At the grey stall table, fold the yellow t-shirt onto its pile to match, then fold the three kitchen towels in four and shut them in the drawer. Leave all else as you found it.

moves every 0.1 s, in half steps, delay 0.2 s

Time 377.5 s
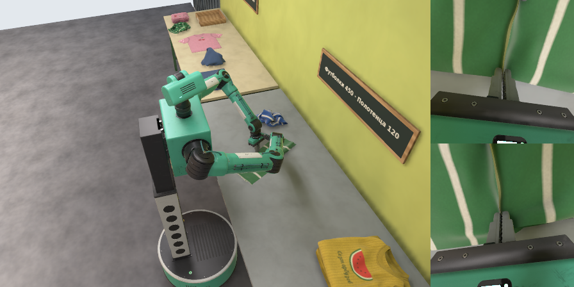C543 R569878607492599510574499567003e552788518 L548880629509599489426500433004e491767686

L498506500
hold
R500506496
L498504500
hold
hold
R500504496
L498506498
hold
L498504500
hold
hold
R500506496
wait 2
R500488496498500502500 L498486498502500500500
R500470496 L498466498
R500444496498500500500 L498440498
R498424496 L496424498
R498416496e521454491 L496416496e487456513
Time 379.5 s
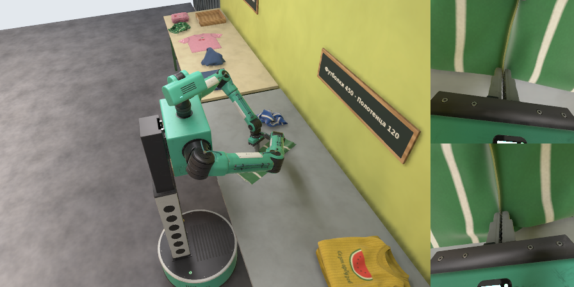C543 R569876607491599509574501567002e553787517 L548877629509599490426500433004e490766687

R500420498e518456493 L498420496
R500438498e512466497 L500438498
R500458498 L498458498
R498478498 L498478498
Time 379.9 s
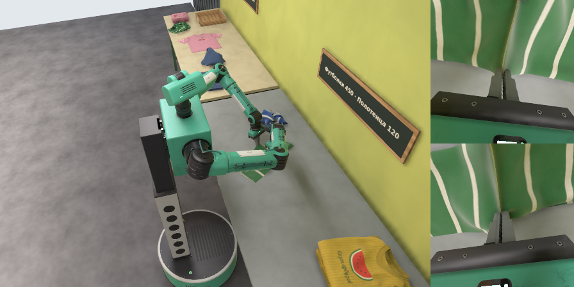C543 R569860607492599509574500567002e557778514 L548861629510599490426501433004e486757690

hold
hold
hold
hold
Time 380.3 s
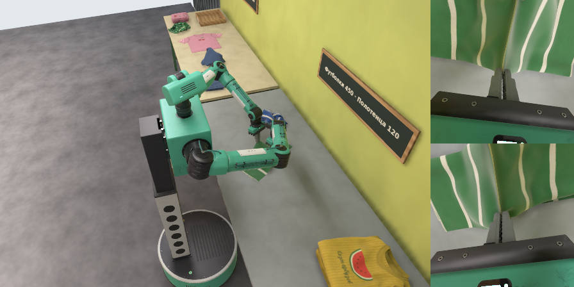C543 R569854607492599508574501567003e559775513 L548856629509599490426500433004e485754691

hold
R500498496
hold
hold
R498500496
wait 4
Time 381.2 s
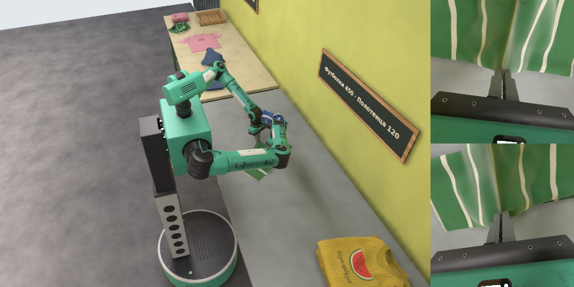C543 R569855607491599508574501567002e559775513 L548856629509599490426500433004e485754691

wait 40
R498504498
R498514500502500500520
R498520500
R500520498500500498538
R500518498
R500520500500500500512
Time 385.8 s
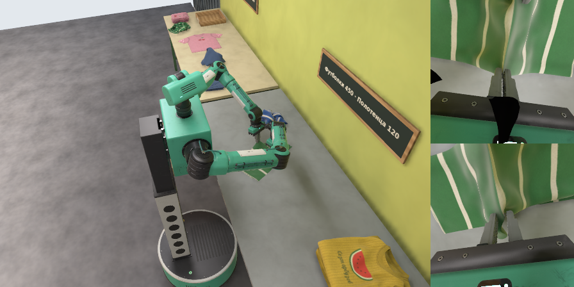C543 R569857607491599509574500567023e558777513 L548856629509599490426500433004e485754691

R500522500
R498526498
R498526496
R498526498
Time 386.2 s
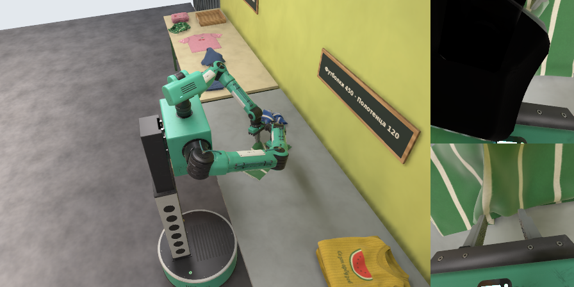C543 R569862607491599509574500567055e556780515 L548856629509599490426500433004e485754691

R498514498
R498504498
hold
hold
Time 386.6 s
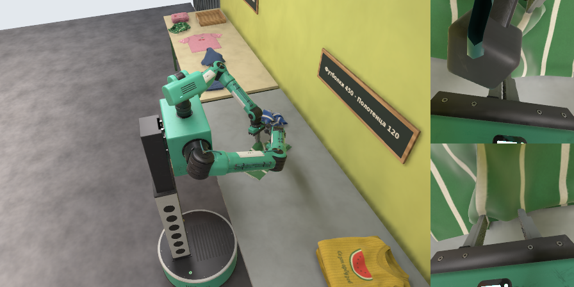C543 R569867607491599509574500567055e555783516 L548856629509599490426500433004e485754691

R506478494502500500505 L498478498
R511458489504502502500e515478483 L500456498500500498500
R517438483506502506500e520472471 L500436496498500498500
R516430477509502507500e523470462 L497426492498502498500
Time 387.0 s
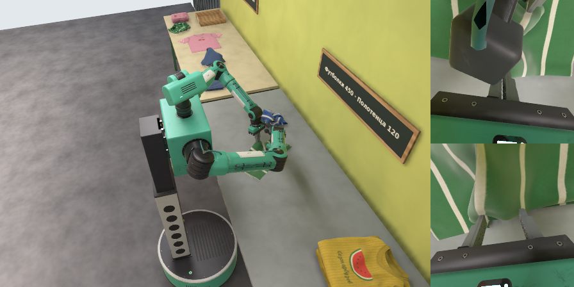C543 R570865607492599510574500567060e555783515 L548853629510599490426500433004e485754691

R518422471511502507500 L499418492498502498500
R518416467511504509500 L501414488498504498500
R513412461511504511500 L501414488498504498500e486468505
R509410455513506513500 L501414486498506498500e490464503
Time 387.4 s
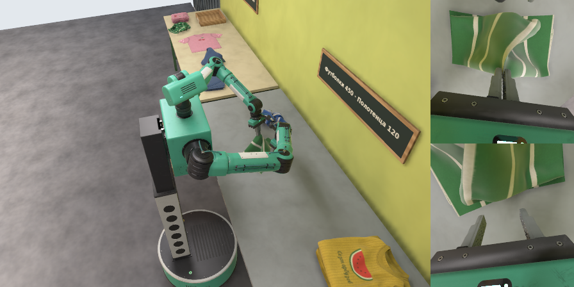C543 R574851602487598516575499566060e561776506 L548838628511599488425501434004e480748693

R505408450515510513500 L503414480498510498500e498466498
R504406444517512515500 L504414472496512498500e502468496
R500410436519516515500 L506420466498516498500
R497418430519518515500 L508426463498518498500
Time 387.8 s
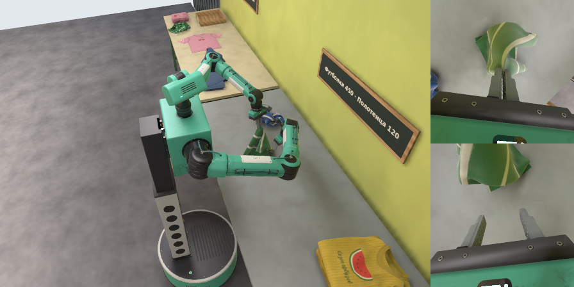C543 R576832593480594526579499561060e565769490 L549820625512598486422500438004e478741694

R493436424519520513500e493494392 L509440457498520498500
R491450420517522511500e484498387 L509452453500522500500
R480462413517524511500e476500381 L510462445500526500500
R472468406517526509500 L512468437500528500500
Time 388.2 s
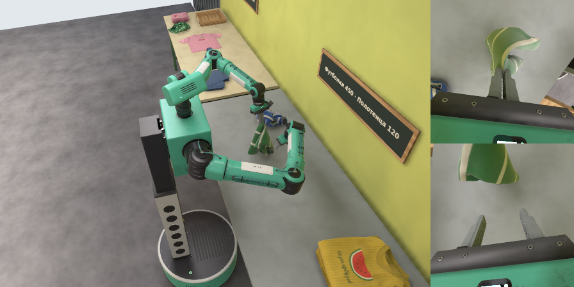C543 R575817579477588542587499550060e565767468 L551807617511598482414500449004e480735693

R468476406515528507500 L512476435500528500500
R466482414512526505500 L512482439500526500500
R469490432508520505500 L509490451500522500500e542490471
R477494449506516504500 L506494466500518500500
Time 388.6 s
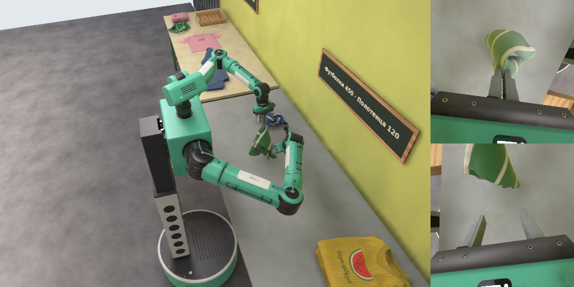C543 R570811560482581555595499532060e557766442 L553801605507598481406500466004e489732687

R486498473 L503496482
hold
hold
hold
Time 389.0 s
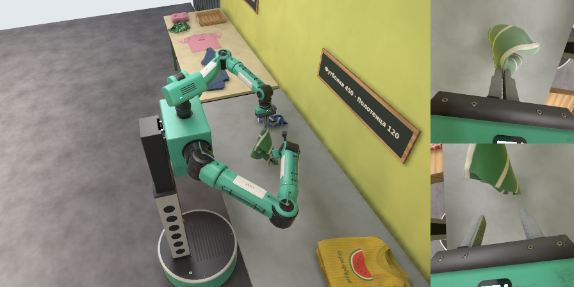C543 R566810551486579560597499523060e550767428 L555800598505598481403500476004e496730682

hold
hold
hold
L496498500
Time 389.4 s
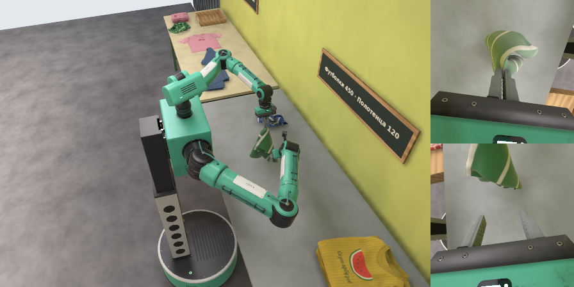C543 R566810551486579560597500523060e550767428 L555800599505598480403500476004e496731682

R498498502
hold
L498498500
hold
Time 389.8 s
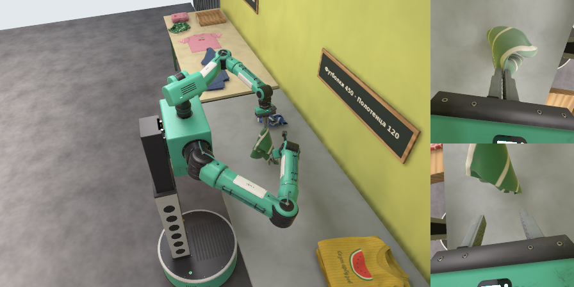C543 R566810551486579560597500523060e550767428 L555800599505598480403500476004e496731682

hold
hold
hold
hold
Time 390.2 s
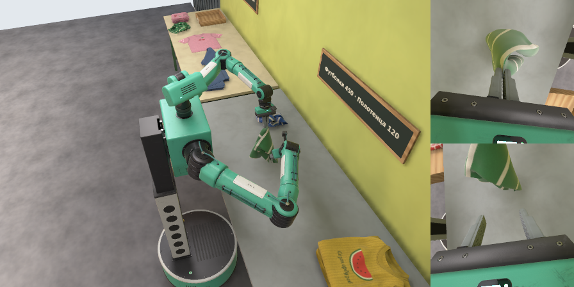C543 R566810551486579560597500523060e550767428 L555800599505598480403500476004e496731682

hold
hold
hold
hold
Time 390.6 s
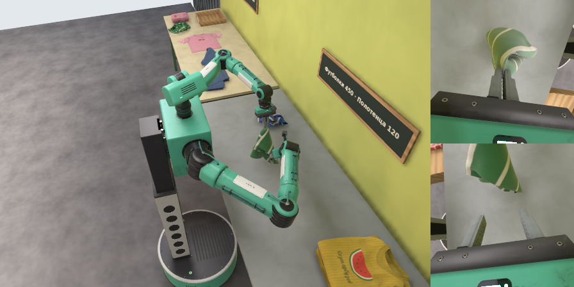C543 R566810551486579560597500523060e550767428 L555800599505598480403500476004e496731682

hold
hold
hold
hold
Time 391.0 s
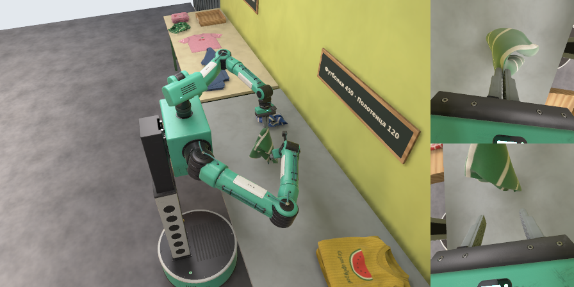C543 R566810551486579560597500523060e550767428 L555800599505598480403500476004e496731682

hold
hold
hold
hold
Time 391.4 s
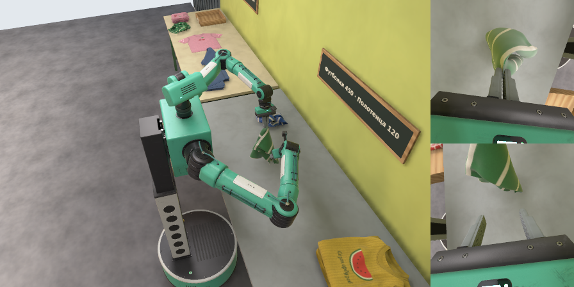C543 R566810551486579560597500523060e550767428 L555800599505598480403500476004e496731682

hold
hold
hold
hold
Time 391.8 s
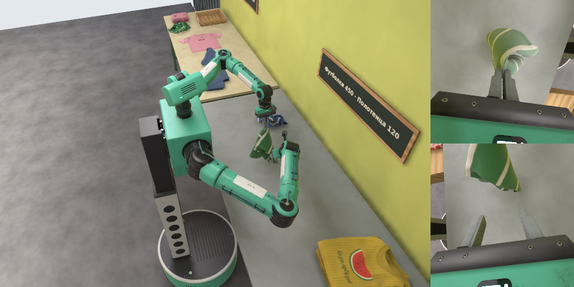C543 R566810551486579560597500523060e550767428 L555800599505598480403500476004e496731682

hold
hold
hold
hold
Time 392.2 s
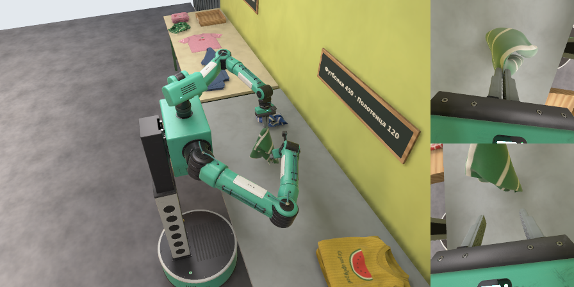C543 R566810551486579560597500523060e550767428 L555800599505598480403500476004e496731682

hold
hold
hold
hold
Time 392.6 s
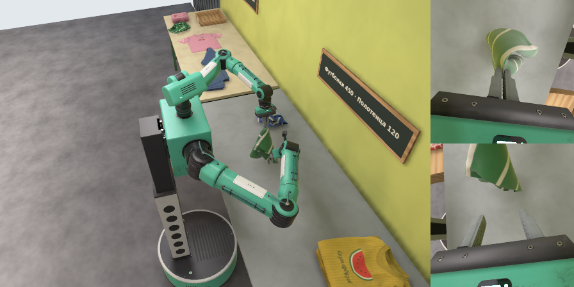C543 R566810551486579560597500523060e550767428 L555800599505598480403500476004e496731682

hold
hold
hold
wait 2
R498498500500502500500
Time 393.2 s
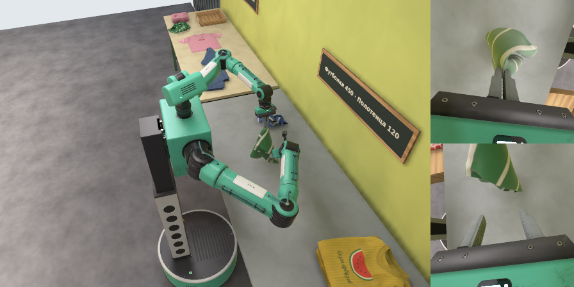C543 R566810551486579560597500523060e550767428 L555800599505598480403500476004e496731682

R496498502502508496500 L502498500500496498500
R494496506503514492500 L506498500500492498500
R491496511503518490500 L510498499500488500500
R491496515503522488503e502492500 L514498499498486500500
R491496517505526486500 L518498499498482500500
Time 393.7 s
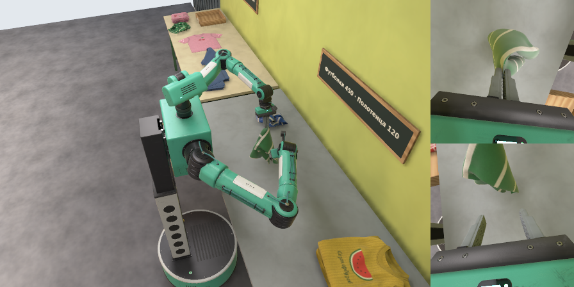C543 R565810552493578562598496517060e549767427 L556800599506598481404500472004e496731682

R489494517505526484500 L518498499500480500500
R489494515507528483500 L518498499500480500500
R489494515507528483500 L518498499500482498500
R489494515507528485500 L518498501500482498500
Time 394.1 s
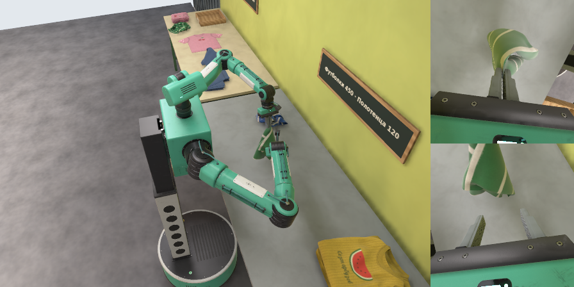C543 R564809556512576564599485499063e550766428 L560800598508598481408500460004e497730681

R489492517505528484500 L518498501500480498500
R491494515505528484500 L518498499500480500500
R489494515505528484503 L518498499500480500500
R491492515507530483500 L518498501500480500500e511494489
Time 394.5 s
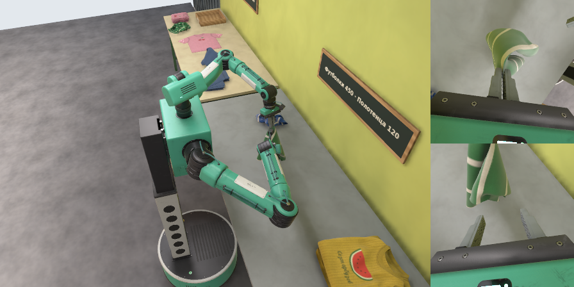C543 R562808559534570562594475478063e551771431 L564800598511598482415501448004e499730679

R491492515507530483500 L518498501498480500500e509490489
R491494517507528483500 L518496499498480498500e511496489
R494498522505526484500 L518496499500480498500
R496504536503520488500e515532573 L516498499500482500500
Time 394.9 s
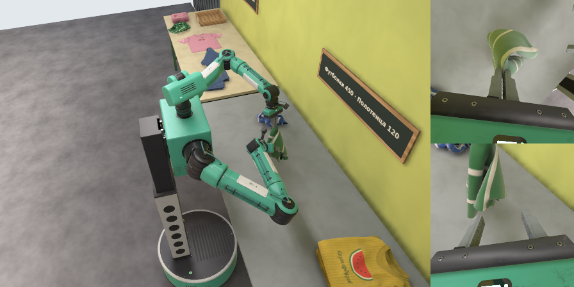C543 R561807562554563556584466457066e553780440 L568800598513598484423500436004e501728677

R501510548502512494500e515522573 L514498499500486500500
R505512548e512514557 L510498499500488500500
R505510538500502498500e507510540 L506496500500492498500
R501506520 L502496498
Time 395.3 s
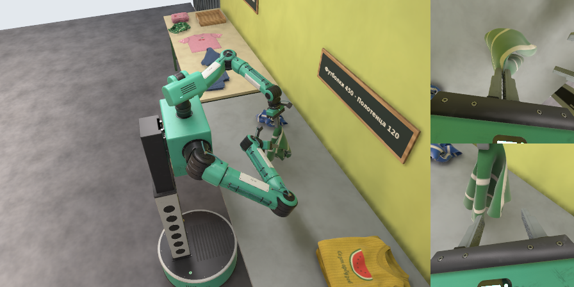C543 R561808570564557551576462447066e556787454 L572800598515598485431500427004e503728675

L498496498500498500500
hold
hold
hold
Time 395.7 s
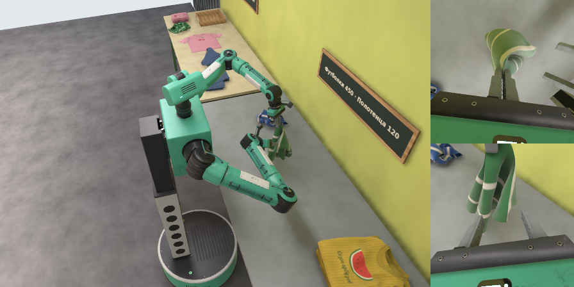C543 R562810574565557550575461446066e557788460 L573800598516598486434500425004e504728675

hold
hold
L498498498
hold
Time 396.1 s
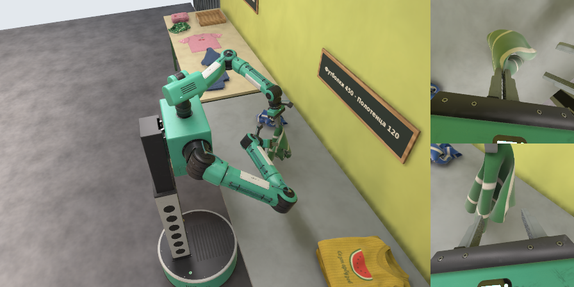C543 R562810574565557550575461446066e557788459 L573800598516598486434500425004e504728675

hold
hold
hold
hold
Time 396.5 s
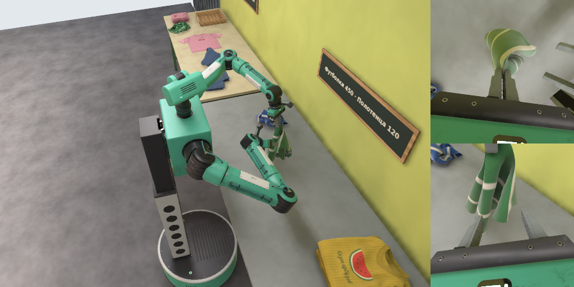C543 R562810574565557550575461446066e557788459 L573800598516598486434500425004e504728675

hold
hold
hold
hold
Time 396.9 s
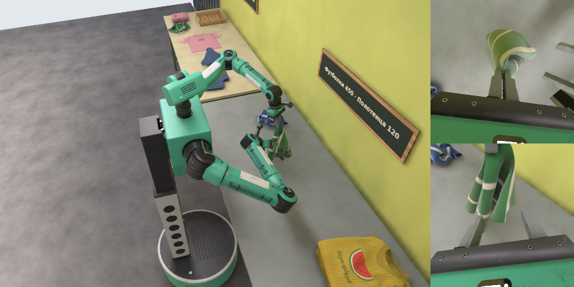C543 R562810574565557550575461446066e557788459 L573800598516598486434500425004e504728675

hold
hold
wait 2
R500498500504498504500
R504500500507498508503
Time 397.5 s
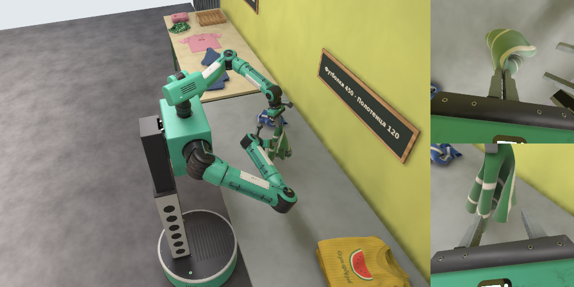C543 R562810574565557550575461446066e557788459 L573800598516598486434500425004e504728675

R506500498509496511500
R508500499509494513500
R510500499511494517500
R510502499513494517500
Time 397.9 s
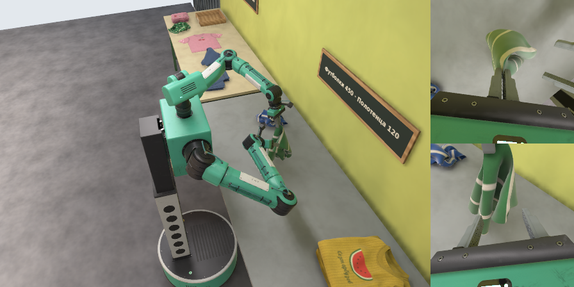C543 R563810574561558554578468446069e556788457 L573800598516598486434500425004e504728675

R510500497513494517500
R510500499513494517504
R512500499513494517500
R510502499513494517500
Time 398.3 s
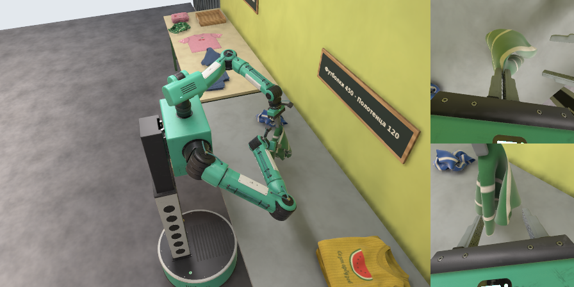C543 R566810574551560562584483448071e554788450 L573800598516598486434500425004e504728675

R510500499513494517500
R510504505511496517500
R515516517507496512500
R518526531504498506500
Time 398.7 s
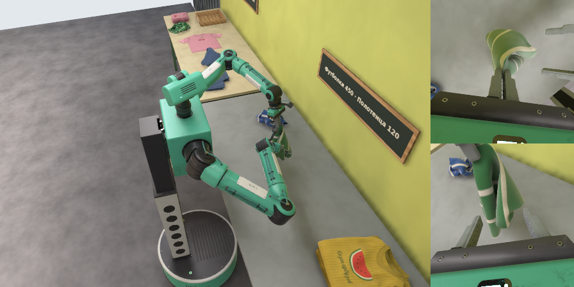C543 R568811574540560569587499450073e552787444 L573800598516598486434500425004e504728675

R519530537
R514528535e508510534
R510522529e508506530
R507514520
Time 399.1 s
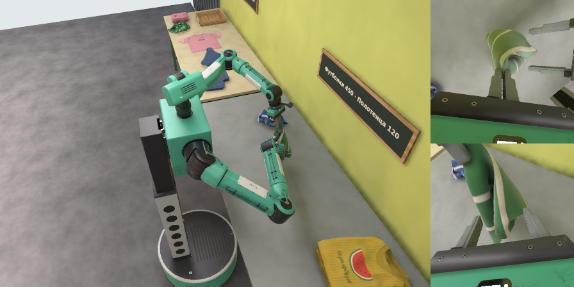C543 R573816580537560571587504452073e552790447 L573800598516598486434500425004e504728675

R505508510
R500500502
hold
R498498498500500500490
